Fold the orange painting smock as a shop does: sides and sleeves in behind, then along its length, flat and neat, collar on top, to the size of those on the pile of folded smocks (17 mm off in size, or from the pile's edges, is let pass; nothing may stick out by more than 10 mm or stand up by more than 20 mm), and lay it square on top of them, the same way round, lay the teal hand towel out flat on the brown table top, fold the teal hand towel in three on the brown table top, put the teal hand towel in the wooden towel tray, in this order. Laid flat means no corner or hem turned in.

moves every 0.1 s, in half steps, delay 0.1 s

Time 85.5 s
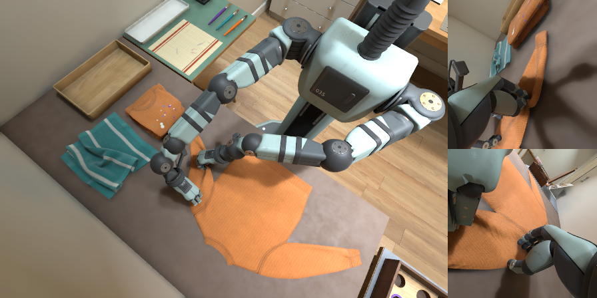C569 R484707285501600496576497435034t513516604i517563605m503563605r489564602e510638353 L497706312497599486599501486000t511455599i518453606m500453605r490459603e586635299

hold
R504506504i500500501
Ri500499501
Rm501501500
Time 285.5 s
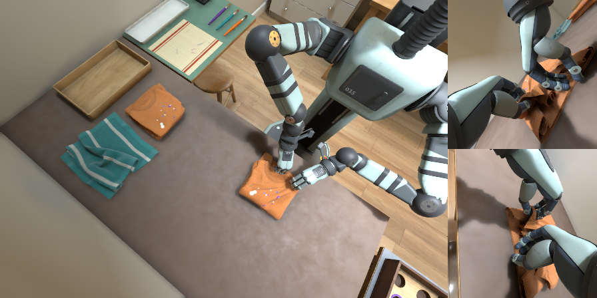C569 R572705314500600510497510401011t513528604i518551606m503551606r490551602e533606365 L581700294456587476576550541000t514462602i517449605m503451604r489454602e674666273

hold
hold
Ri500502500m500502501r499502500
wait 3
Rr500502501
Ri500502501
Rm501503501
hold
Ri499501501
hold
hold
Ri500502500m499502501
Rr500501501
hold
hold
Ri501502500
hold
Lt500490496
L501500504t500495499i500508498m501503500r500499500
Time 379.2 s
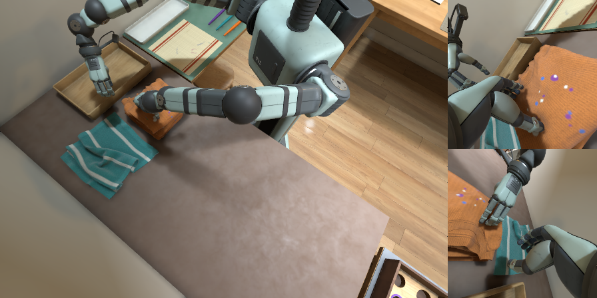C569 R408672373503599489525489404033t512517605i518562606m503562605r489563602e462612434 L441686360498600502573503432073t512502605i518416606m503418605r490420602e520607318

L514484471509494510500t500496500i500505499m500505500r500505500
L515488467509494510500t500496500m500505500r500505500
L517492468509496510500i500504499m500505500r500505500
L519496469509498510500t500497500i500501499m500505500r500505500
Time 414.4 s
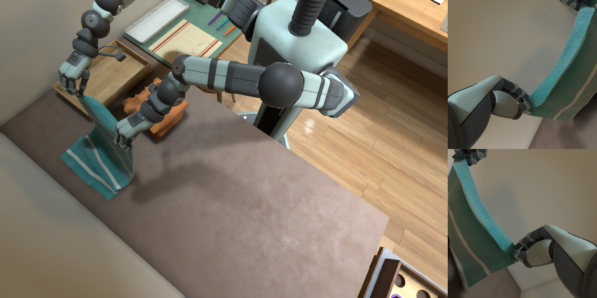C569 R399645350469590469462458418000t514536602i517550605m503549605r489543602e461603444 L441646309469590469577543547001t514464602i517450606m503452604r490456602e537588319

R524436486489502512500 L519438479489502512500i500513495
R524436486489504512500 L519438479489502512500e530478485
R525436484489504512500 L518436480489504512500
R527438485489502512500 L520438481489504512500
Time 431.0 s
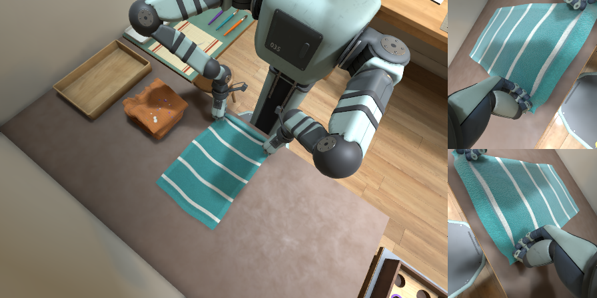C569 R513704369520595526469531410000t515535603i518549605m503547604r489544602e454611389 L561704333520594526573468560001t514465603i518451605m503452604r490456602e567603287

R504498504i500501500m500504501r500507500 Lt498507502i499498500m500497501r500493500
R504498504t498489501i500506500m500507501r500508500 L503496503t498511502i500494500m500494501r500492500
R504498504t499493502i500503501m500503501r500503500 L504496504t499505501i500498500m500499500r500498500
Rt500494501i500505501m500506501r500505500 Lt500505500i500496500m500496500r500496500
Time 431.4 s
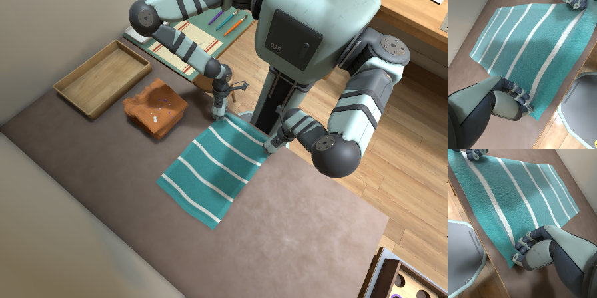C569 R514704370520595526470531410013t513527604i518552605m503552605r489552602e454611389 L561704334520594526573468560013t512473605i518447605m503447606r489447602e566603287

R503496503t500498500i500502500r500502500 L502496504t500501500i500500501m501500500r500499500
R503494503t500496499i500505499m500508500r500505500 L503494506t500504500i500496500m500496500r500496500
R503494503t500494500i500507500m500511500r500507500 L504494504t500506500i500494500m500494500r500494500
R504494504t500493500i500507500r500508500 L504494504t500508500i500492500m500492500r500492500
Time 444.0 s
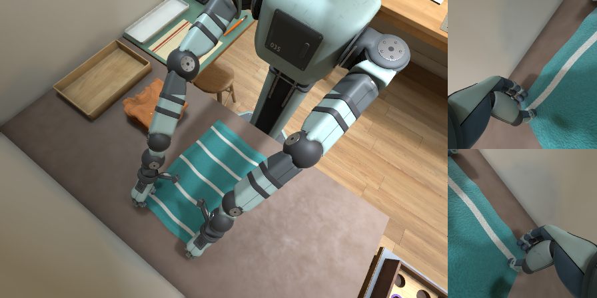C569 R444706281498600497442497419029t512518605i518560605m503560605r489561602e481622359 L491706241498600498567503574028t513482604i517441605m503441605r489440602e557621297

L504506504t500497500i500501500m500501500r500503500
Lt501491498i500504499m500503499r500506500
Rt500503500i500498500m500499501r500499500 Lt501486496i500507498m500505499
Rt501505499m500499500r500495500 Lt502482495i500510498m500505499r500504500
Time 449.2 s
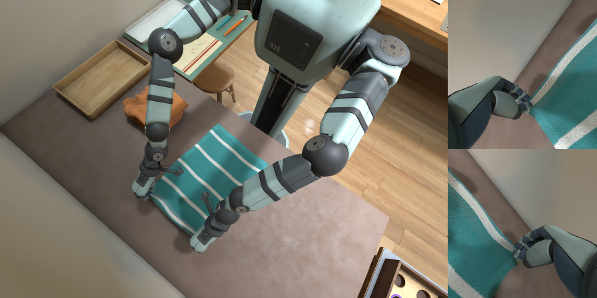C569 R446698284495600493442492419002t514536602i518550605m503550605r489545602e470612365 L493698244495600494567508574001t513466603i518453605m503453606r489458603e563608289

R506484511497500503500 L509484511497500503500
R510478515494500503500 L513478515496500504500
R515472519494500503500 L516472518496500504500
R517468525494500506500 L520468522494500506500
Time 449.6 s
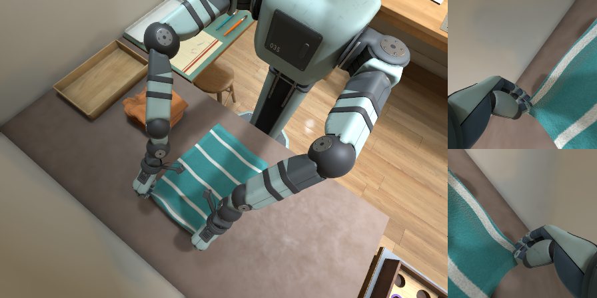C569 R447695285494599491442489419002t514536602i518550605m503550605r489545602e467609368 L494695245493599492567511573000t513466603i518453605m503453605r489458603e566603287

R520468528493500507500 L522466526492500506500
R522470529492500506500 L523468528492500506500
R522470529492500506500r500499500 L525470529492500506500
R523472531490500507500 L523472531490500507500
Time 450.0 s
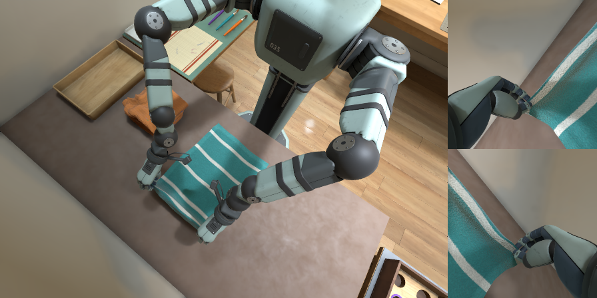C569 R452688290489598486443482420002t514536602i518550605m503550605r489545602e463602373 L499688250488598487566518573000t513466603i518453605m503453606r489459603e571595285

R526476531489500509500 L526476531489500509500
R526480533489500509500 L528478532490500510500
R528482535490500510500 L529480533490500510500
R528484535489500509500e489498517 L528484535489500509500
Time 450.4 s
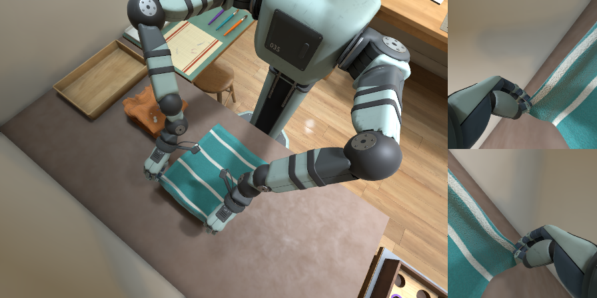C569 R457683298482596477444471422002t514536602i518550605m503550605r489545602e459597379 L505682257481596478564529571000t513466603i518452605m503453606r489459603e578589283

R528492535487500510500 L529492536486500509500
R529500536487500510500 L528500538487500510500
R528508535487500510500 L528508535487500510500
R528516535489500509500 L529516533489500509500
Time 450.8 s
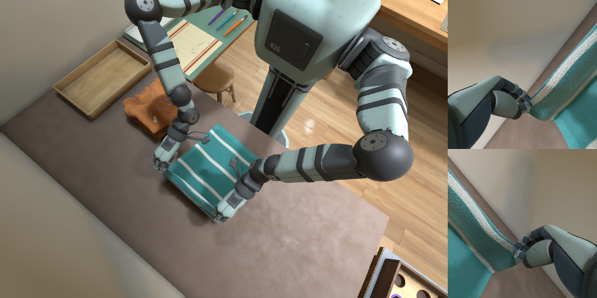C569 R463681304476592470447461425001t514536602i518550605m503550605r489545602e458598381 L510681264475592471562539568000t513466603i518452605m503453606r489459603e579588282

R528520532489500509500 L528520532489500509500
R526522531489500509500 L526524531489500509500
R525526529489500509500 L526526531492500509500
R522528529492500509500 L525528529492500509500
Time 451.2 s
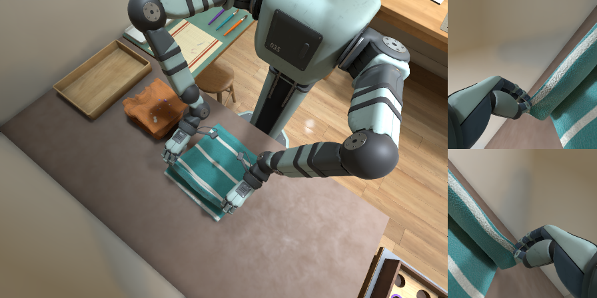C569 R469685310469587462449452429001t514536602i518550605m503550605r489545602e461597375 L515685270469587463559549564000t513465603i518452605m503453606r489459603e573591284

R520530528493500507500 L522530526492500506500
R522532526492500506500 L520532525492498506500
R522532524493500504500 L522534524493498504500
R520534522494500506500 L520534522493500504500
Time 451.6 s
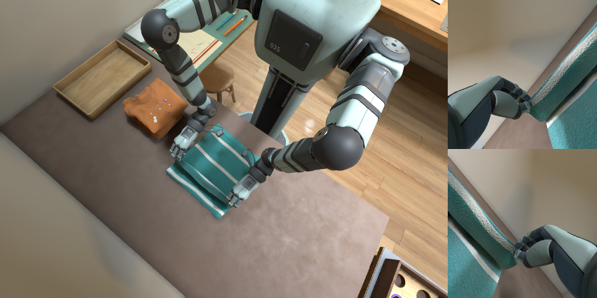C569 R474693317464583456453444432001t514536602i518550605m503550605r489545602e472603363 L521693277464583457556556561000t513465603i518452605m503453606r489459603e561600291

R515532519496500504500 L515532519
R512528517497500503500 L512528517497500503500
R510522513 L512520511i499512495
R509516508 L507514507
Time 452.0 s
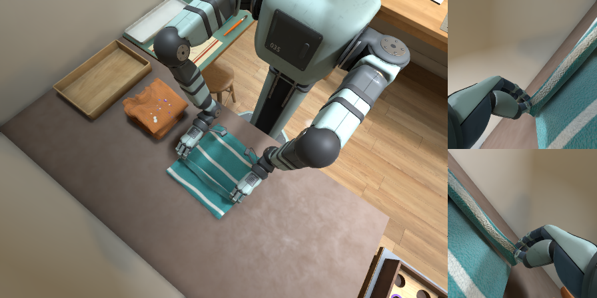C569 R477699320462580454454441434001t514536602i518550605m503550605r489545602e476610360 L524699280462580455555559559000t513465603i518452605m503453606r489459603e557607294

R504506504497500500500 L504508504
hold
hold
hold
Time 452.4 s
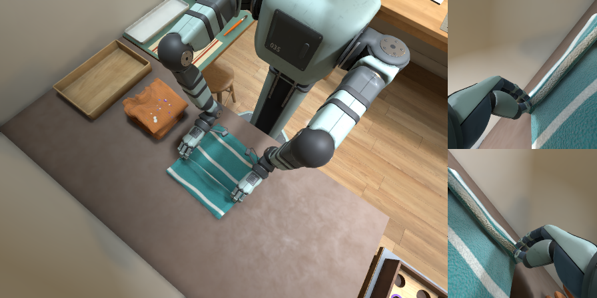C569 R477701321462580453454440434001t514536602i518550605m503550605r489545602e477611359 L524701281462580455555559559000t513465603i517452605m503453606r489459603e557608294

hold
R499494499 L500492500
R497488497 L497486497
R494482494503500500500 L494482494
R491476492 L491478492501500499500
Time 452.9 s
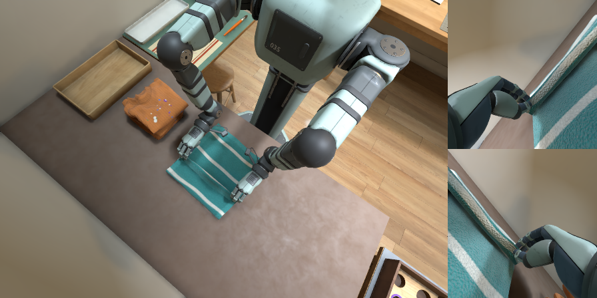C569 R477699320462580454454440434001t514536602i518550605m503550605r489545602e476609360 L524699280462581455555559559000t513465603i517452605m503453606r489459603e558606293

R488474489503500497500 L491474489503500497500
R490476487 L490476487503500497500
R488478486503500497500 L488478486503500497500
R487480485504500496500 L488480483503500497500
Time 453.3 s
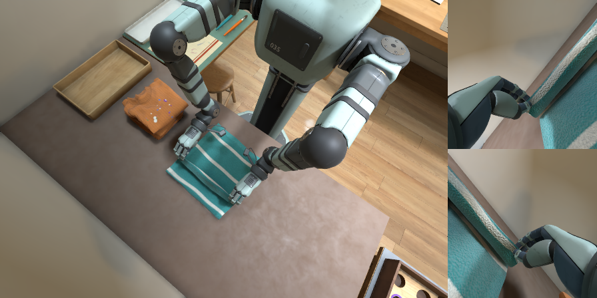C569 R475695318463582455454442433001t514536602i518550605m503550605r489545602e473604362 L521695278463582456555557560000t513465603i517452605m503453606r489459603e560601291

R487486485 L487486485504500498500
R490494490501500499500 L491494489
R499506499 L499508499
R506518506499500501500 L506520506499500501500
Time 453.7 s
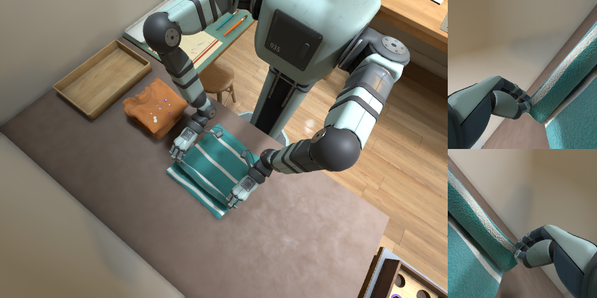C569 R472693314465583457452445432001t514536602i518550605m503550605r489545602e470601364 L519693274464583458556555562000t513465603i517452605m503453606r489459603e563598289

R509526511496500504500 L509524511496500502500
R509526511496500504500 L509524511494500503500
R510524510496500504500 L510526513496500504500
R510524513 L509524511496500504500
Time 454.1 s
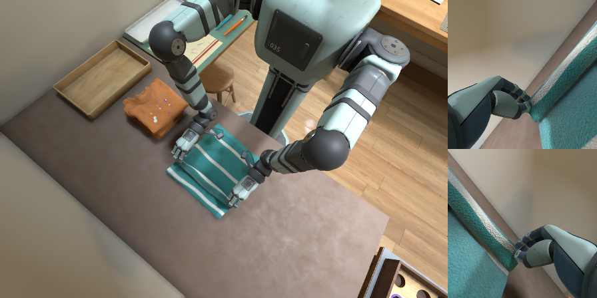C569 R473697316463582456453443433001t514536602i518550605m503550605r489545602e473606362 L520697276463582456556557560000t513465603i517452605m503453606r489459603e560603291

R507518510496500502500 L507518510
R506512508 L507512507
R504506504 L504506504499500501500
hold
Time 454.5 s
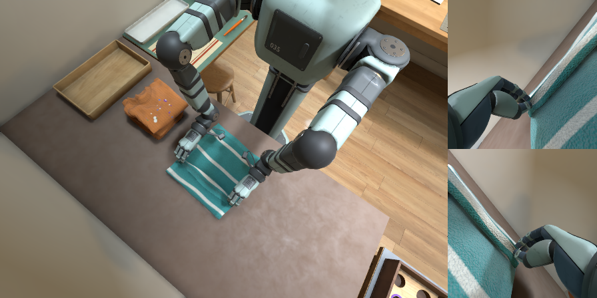C569 R475702318462580454454440434001t514536602i518550605m503550605r489545602e476611360 L521702278462580455555559559000t513465603i517452605m503453606r489459603e558608293

hold
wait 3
R501498501
L501498499
hold
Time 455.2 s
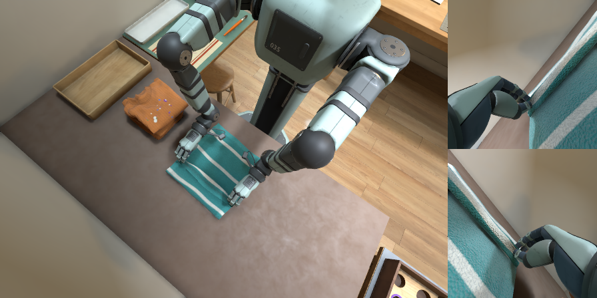C569 R475702318462580454454441434001t514536602i518550605m503550605r489545602e476611360 L521702278461580454554560559000t513465603i517452605m503453606r489459603e558609294

hold
hold
R503498506 L503500506501500499500
R506498508 L506498508
R507498510501500499500 L509498511501500499500
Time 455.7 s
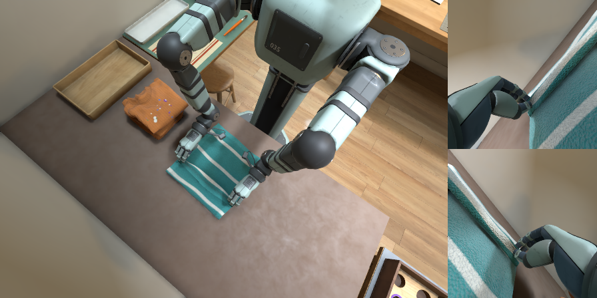C569 R475702318462580454454441434001t514536602i518550605m503550605r489545602e476611360 L522702278462581455555559559000t513465603i517452605m503453606r489459603e558609293

R509498511504500498500 L509498511503500497500
R507498510 L507498510
R506498508501500499500 L509498508501500499500
hold
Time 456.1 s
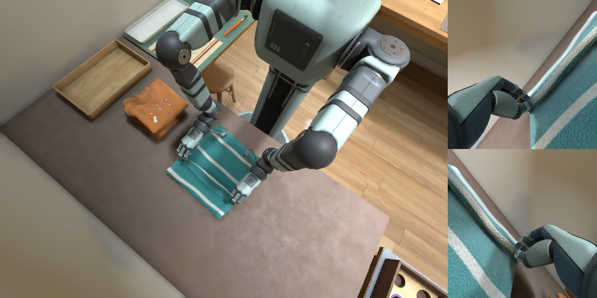C569 R477702320463582456454443433001t514536602i518550605m503550605r489545602e476610360 L524702280463582456556557560000t513465603i517452605m503453606r489459603e558608293

R503498503
hold
hold
R502498504503500497500 L502498504503500497500t502485494
R503498506506500494500t500507497i499492497m500496498r500502500 L503498506506500494500t501489497i500509497m501504498r500498500
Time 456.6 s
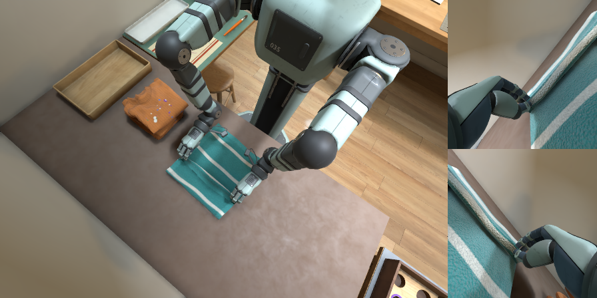C569 R477702320464582456453443432001t514536602i518550605m503550605r489545602e475610360 L524702280463582457556557560000t513465603i517452605m503453606r489459603e559607293

R503498506510500493500t499497501i499498499m500500499r500506500 L504498504510500493500t500501500i500501499m501498499r500492500
R504498507511500491500t498491502i499501500m500501500r500507500 L506496506511500491500t499505501i500499499
R506500508513500490500t498487502i500505500m500505500r500509500 L506498508511500491500t499510501i500496499m500496499r500490500
R506500508513500490500t499490502i500503500m500502501r500504500 L507500510513500490500t499507501i500498500m500498500r500497500
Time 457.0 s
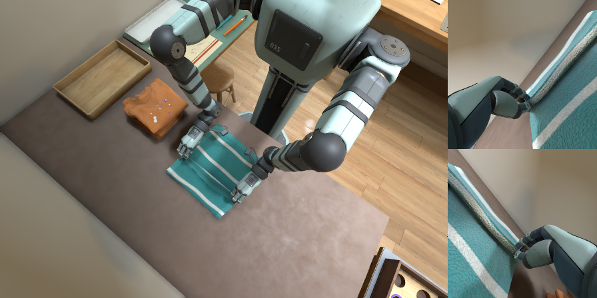C569 R478702322468586461450450429005t514533603i517550605m503550605r489549602e472608363 L525702281468587462559550564003t513467603i517451605m504451605r489453602e562605290

R507500510514500488500t500493501i500505500m500504500r500505500 L509500511515500487500t500507501i500495501m500496501r500495500
R512502511518500487500t500498500i500501500m500502500r500502500 L507500513518500487500t500503500i500498500m500498500r500498500
R514502514519500485500t500496500i500504500m500505500r500505500 L510500515518502487500t500505500i500495500m500495500r500494500
R514502517517500486500t500496500i500505500m500505500r500505500 L512500517518502487500t500506500i500493500m500493500r500493500
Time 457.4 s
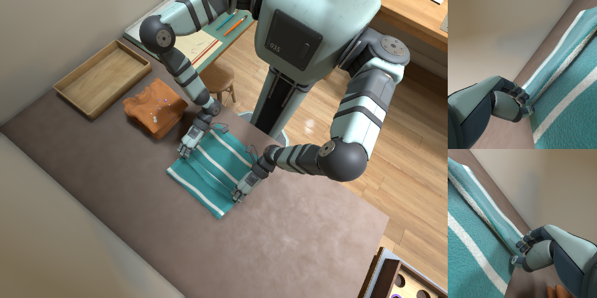C569 R480703324478594473446465424019t513523604i517555605m503555605r489556602e461610376 L527703284478594473563535570016t513475604i517447605m504447605r489447602e574603283

R515502520512500487500t500496500 L515500520514500488500e559512476
R516500521511500491500e478530549 L517500519511500491500
R519498521510500493500e481534548 L519500521510500493500
R519498524507500493500 L517496522508500494500
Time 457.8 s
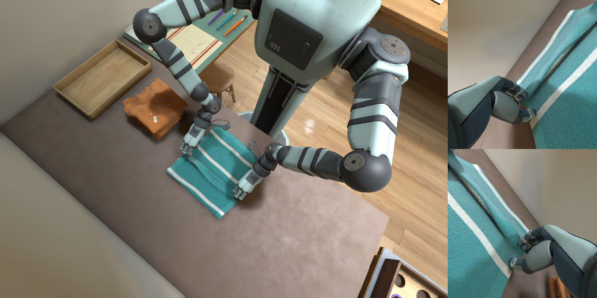C569 R483703328485597482443477421028t512520604i517560605m503559605r489560602e457614385 L530703288485597482565523572027t512480604i517440605m504441605r489440602e583604280

R517492522507500493500 L517490522507500496500
R517486519507500493500 L516486521506500494500
R517482519506500494500 L515482519507500493500
R516480518507500496500e504554548 L514480517507500496500
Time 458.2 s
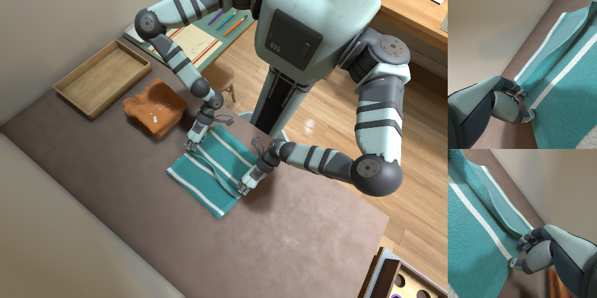C569 R487701333491599488442485420028t512519604i517560605m503559605r489560602e455623396 L534701293490599489566515573028t512481604i517440605m504440605r489440602e591607278

R507486510e505544535 L510486510
L503494506501500499500
hold
hold
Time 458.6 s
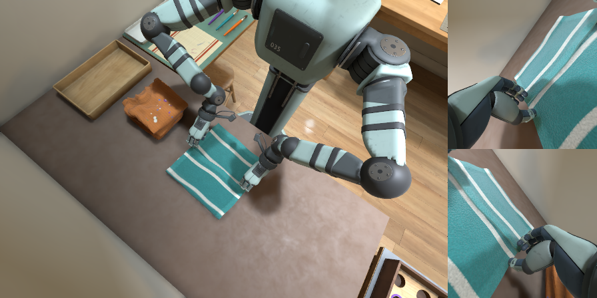C569 R489699335492599490442488419028t512519604i517560605m503559605r489560602e455629401 L535699295492599491567512574028t512481604i517440605m504440605r489440602e593607277

hold
hold
R510496507501500499500 L506496506
R516494512503500497500 L512494511501502499500
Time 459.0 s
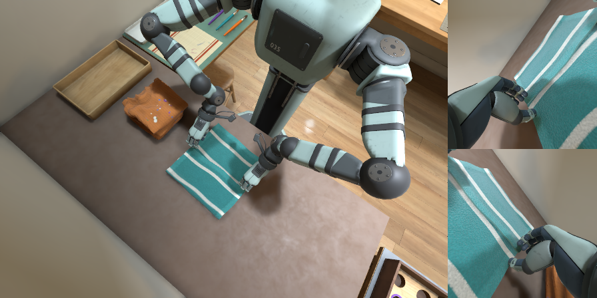C569 R489699334492599490442488419028t512519604i517560605m503559605r489560602e455629401 L535699295492599491567512574028t512481604i517440605m504440605r489440602e593607277

R520494517503502497500 L517494517503502497500
R526492516503502497500 L519494518503502497500
R527492518503502497500e562602537 L520496519503500497500e514510500
R527494521503502497500e586614555 L523496522503500497500e514516500
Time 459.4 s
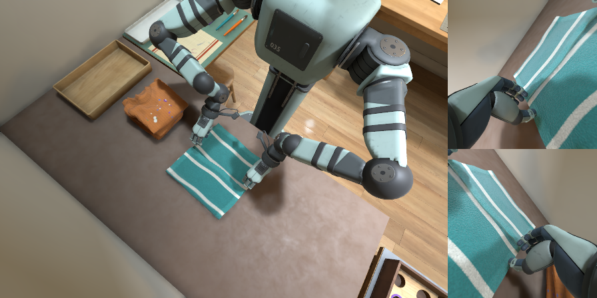C569 R493698337495600492442491419028t512519604i517560605m503559605r489560602e461641405 L539698297494600493568509573028t512481604i517440605m504440605r489440602e595607277

R525496526503502497500e597606563 L526498525503500497500e510516501
R523498531503502497500 L527498526503500497500e507518501
R528500535503502497500 L529500531503500497500e507530504
R532502536e536522543 L532504536e514552508
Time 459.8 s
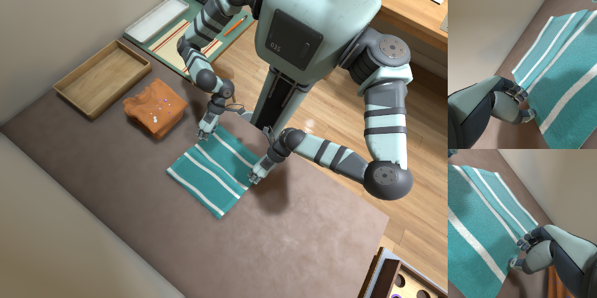C569 R498697343497600495441494420028t512519604i517560605m503559605r489560602e480662417 L544697302496600496568506573028t512481604i517440605m504440605r489440602e598611277

R535508536503502500500e505502530 L532510536501502499500e529576516
R533512532e486490514 L529512533e550586523
R526510525e482488502 L523510525e549564522
R517506517e484490496 L516506515
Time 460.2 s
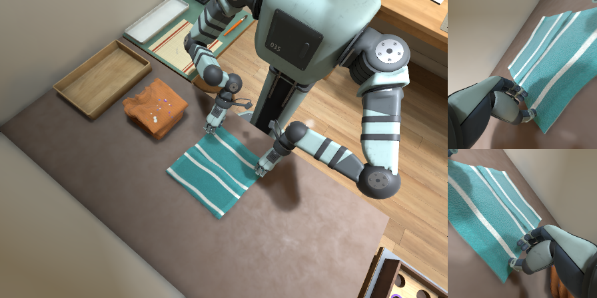C569 R505699350498600497440496420028t512519604i517560605m503559605r489560602e483664424 L551699310497600497568504573028t512481604i517440605m504440605r489440602e604626280

R507504510e491492497 L507502510500500500500e511512505
Re497496497 Le519514507
hold
hold
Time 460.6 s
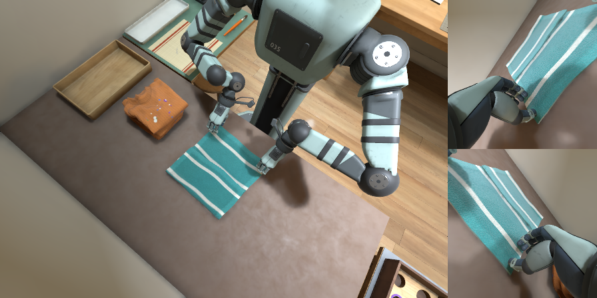C569 R508700352498600497440496420028t512519604i517560605m503559605r489560602e481662424 L553701312498600497568504573028t512481604i517440605m504440605r489440602e609630282

hold
hold
R501500501
L499500504
hold
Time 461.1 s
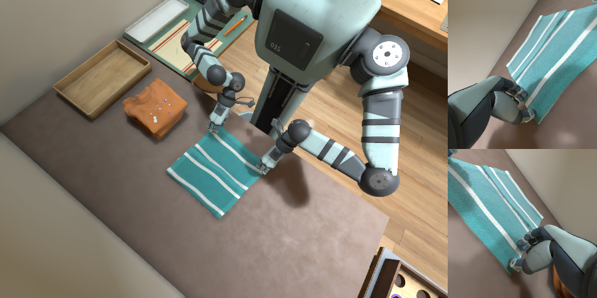C569 R508700352498600497440496420028t512519604i517560605m503559605r489560602e481662424 L553701312498600497569504573028t512481604i517440605m504440605r489440602e608630282

hold
hold
R500502500 L500502503e494496500
R499506501e483488486 L500504503e481488493
R496510502500498500500e471480478 L500508503e462476491
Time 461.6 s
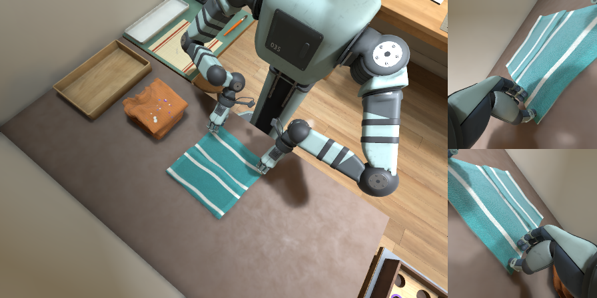C569 R508701352498600497440496420028t512519604i517560605m503559605r489560602e479662423 L553701312498600497568504573028t512481604i517440605m504440605r489440602e607630282

R494514503e470476474 L500510503501498499500e447468488
R494516503e470476471 L500512503e442468491
R493516504e471474469 L501512501e440470496
R494512503e477478472 L503510500e453478500
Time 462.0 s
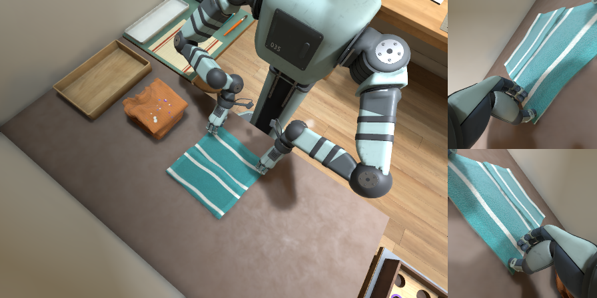C569 R506704352498600497440496420028t512519604i517560605m503559605r489560602e473656416 L553704313498600498568503573028t512481604i517440605m504440605r489440602e594623280

R497508503e484482479 L503506500e469484501
Re491488489 Le484490502
hold
hold
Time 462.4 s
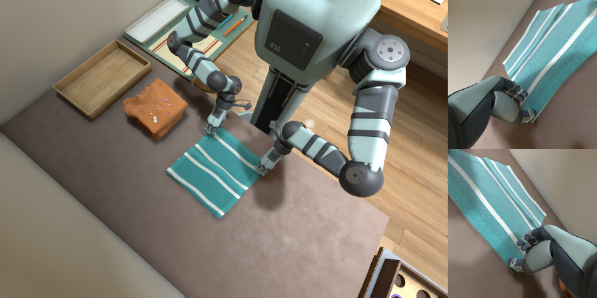C569 R506705352498600497440496420028t513519604i517560605m503559605r489560602e470654414 L553705312498600498568503573028t512481604i517440605m504440605r489440602e591621280

R500504503e496492490 L500502503e486494500
R500506503e491486483 L500504503e473488502
R500508503503500500500e490484482 L499504501e469486503
R500510503m501501501e490484482 L501506501e473486505
